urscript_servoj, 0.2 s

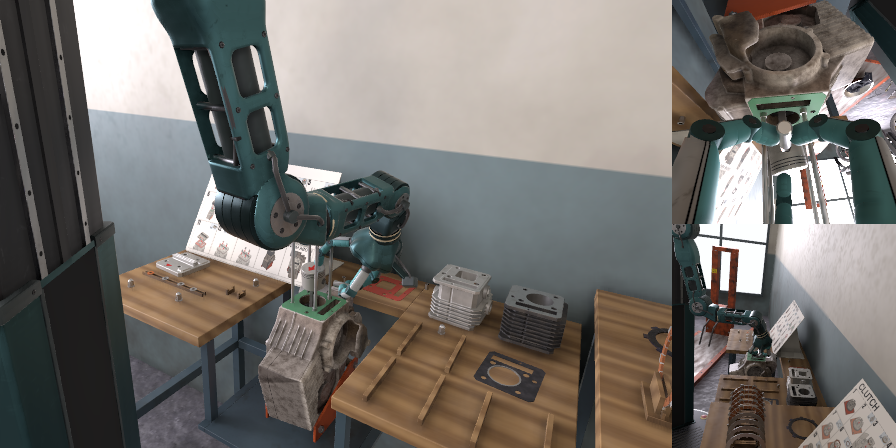R joints -45 7 84 15 -66 -152, 267 327 91, -50 25 -83, -82 -43 36, 47, tips 0 -12 135, 12 7 135, -60 34 146. Torso joints 797. Base. Camera 180 -445 485, 9 94 -32, 100 -8 4
servoj([-0.7771, 0.1287, 1.4679, 0.2540, -1.1450, -2.6561])
rq_move(174)
set_thumb([0.000, -0.012, 0.135])
set_index([0.012, 0.007, 0.135])
set_middle([-0.060, 0.034, 0.146])
set_torso([0.797])
set_base([0.000, 0.000, 0.0000])

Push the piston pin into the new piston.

servoj([-0.7939, 0.1253, 1.4623, 0.2478, -1.1338, -2.6416])
rq_move(200)
set_thumb([0.000, 0.000, 0.126])
set_index([-0.004, -0.003, 0.122])
set_base([0.000, 0.000, 0.0002])
